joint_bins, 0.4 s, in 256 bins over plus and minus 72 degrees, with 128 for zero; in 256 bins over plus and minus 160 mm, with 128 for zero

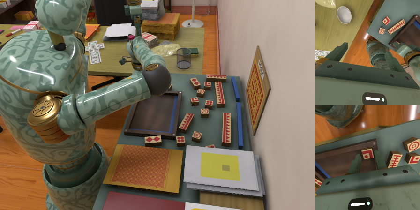R joints 116 -4 -98 98 -111 96 -88, 400 95 851, 0 0 -100, 34 94 0, 39. L joints 170 60 -127 118 164 -118 90, 419 301 1041, 0 0 -100, 0 -100 0, 110. Torso joints 178. Base. Camera 364 -741 1511, 8 73 -68, 98 -17 -6

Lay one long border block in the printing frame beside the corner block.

129 147 127 127 128 131 141 108 128 128 128 128 128 128 128 255 128 128 128 128
